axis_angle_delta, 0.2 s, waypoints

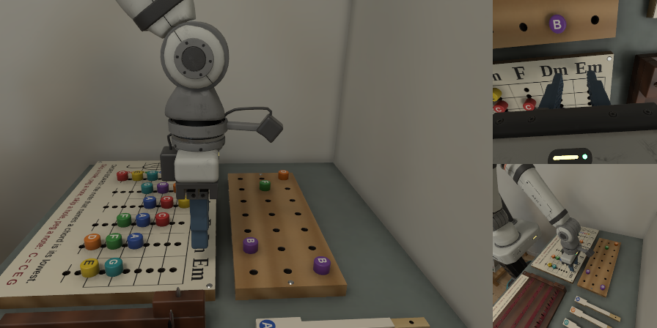R 546 -16 45, -1 0 -100, 0 -100 0, 34. Camera 571 -434 305, 8 93 -37, 100 -7 2

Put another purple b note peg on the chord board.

position: 4.5 1.1 -0.1; rotation: 0.31 -0.95 0.03 0.6
